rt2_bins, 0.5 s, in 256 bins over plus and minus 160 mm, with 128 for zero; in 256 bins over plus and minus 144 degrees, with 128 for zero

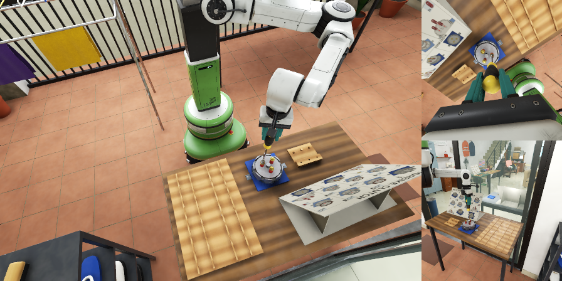R 713 53 275, 0 0 -100, -44 -90 0, 33. Base. Camera 1072 -222 884, -55 10 -83, 28 96 -7

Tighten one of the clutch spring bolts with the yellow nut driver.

0 127 128 128 128 128 128 136 128 128 128
